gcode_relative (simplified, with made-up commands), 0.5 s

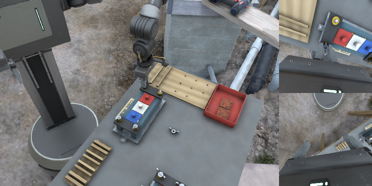R 361 -136 1137, 0 0 -100, 0 100 0, 110. L 447 378 943, 3 2 -100, 57 -82 0, 17. Base. Camera 1036 -23 1716, -54 35 -76, 53 85 1

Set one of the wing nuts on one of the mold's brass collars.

T2 G91 G1 X-0.2 Y-0.3 Z0.4 A-0.1 B-0.1 C-15.0 S55.5
